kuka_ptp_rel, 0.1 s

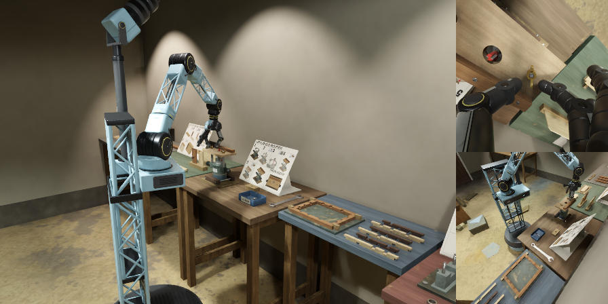R joints -49 35 -4 94 7 52 -97, 537 522 1090, -5 4 -100, -75 66 6, 24, tips 0 -28 176, 30 94 176, 0 20 177, -30 106 171. Torso joints 590. Base. Camera -189 -1561 1564, 36 90 -23, 93 -38 -1

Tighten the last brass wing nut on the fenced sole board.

PTP_REL {A1 -0.21, A2 -0.26, A3 -0.12, A4 0.42, A5 -0.20, A6 -0.25, A7 0.20}
GRIP(29.6)
SET_index({index_x 0.0, index_y 12.5, index_z -7.0})
SET_middle({middle_x 0.0, middle_y 1.9, middle_z 0.3})
SET_ring({ring_x 0.0, ring_y 9.7, ring_z -7.6})
